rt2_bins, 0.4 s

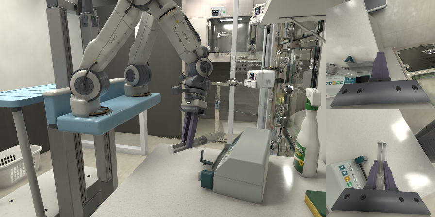R 608 -171 110, -9 -36 -93, -79 60 -15, 15. L 608 96 142, 7 -1 -100, 16 99 0, 0. Camera 763 -817 375, -33 92 -22, 94 33 -2

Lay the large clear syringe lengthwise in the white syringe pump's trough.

0 168 141 117 125 122 198 216 128 128 128 128 128 128 251
